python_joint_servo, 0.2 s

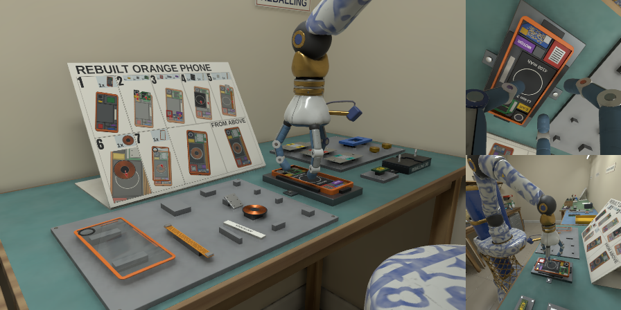R joints 20 30 23 103 -15 50 -95, 520 -16 50, 1 0 -100, -25 97 0, 58, tips 0 -36 147, 34 19 147, -31 18 147. Torso joints 432. Camera -64 429 265, 87 -42 -26, -43 -90 0
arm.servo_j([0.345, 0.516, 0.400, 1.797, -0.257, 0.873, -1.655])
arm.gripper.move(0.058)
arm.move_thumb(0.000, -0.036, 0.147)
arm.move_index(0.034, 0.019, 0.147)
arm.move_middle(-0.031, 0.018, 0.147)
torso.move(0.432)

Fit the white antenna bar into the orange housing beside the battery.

arm.servo_j([0.294, 0.460, 0.423, 1.879, -0.250, 0.848, -1.599])
arm.gripper.move(0.037)
arm.move_thumb(0.000, -0.024, 0.147)
arm.move_index(0.023, 0.013, 0.147)
arm.move_middle(-0.020, 0.012, 0.147)
